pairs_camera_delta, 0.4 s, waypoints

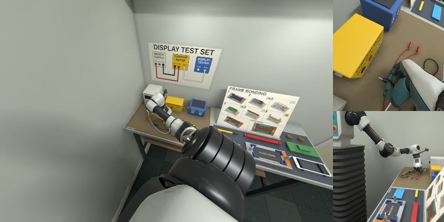R -19 24 923, -30 33 89, 87 49 11, 0, tips 17 36 106, 19 56 108, 6 45 63, -10 43 56, -22 42 51. Base. Head -55 46. Camera 706, 0 -69 -72

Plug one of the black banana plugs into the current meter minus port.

position x=+3 y=-6 z=+5 rotation rx=+0.0 ry=+0.0 rz=-0.1 thumb thumb_x=+2 thumb_y=+14 thumb_z=-9 index index_x=+2 index_y=-15 index_z=-11 middle middle_x=+0 middle_y=+0 middle_z=+0 ring ring_x=+0 ring_y=+0 ring_z=+0 little little_x=+0 little_y=+0 little_z=+0 | base forward=+0 left=+0 turn_left=+0.1
